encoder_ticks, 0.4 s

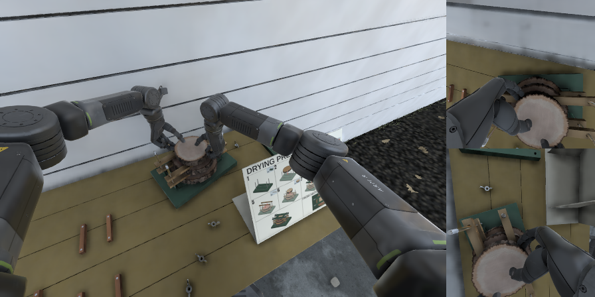R joints 73 4 -76 59 71 -86 159, 555 56 166, 19 66 -73, -21 -70 -68, 53, tips 15 12 124, 24 81 126, 6 80 125, -10 40 66, -21 39 60. L joints 89 25 -109 53 108 -72 100, 587 167 170, -18 -67 -72, -20 -70 69, 53, tips 15 -12 124, 24 -80 126, 6 -79 125, -10 -40 66, -21 -39 60. Torso joints 394. Base. Camera 73 -2 685, 68 -3 -73, -4 -100 0
2873,2090,1183,2716,2854,1075,3857,53,15,12,124,24,81,126,6,80,125,-10,40,66,-21,39,60,3062,2330,811,2655,3273,1223,3184,53,15,-12,124,24,-80,126,6,-79,125,-10,-40,66,-21,-39,60,394,0,0,2048

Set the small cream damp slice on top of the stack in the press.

2868,2090,1184,2720,2853,1084,3860,37,15,13,124,24,81,126,6,64,122,-10,40,66,-21,39,59,3056,2328,815,2653,3278,1225,3179,50,15,-12,124,23,-80,125,7,-73,125,-10,-40,66,-21,-39,59,394,0,0,2048
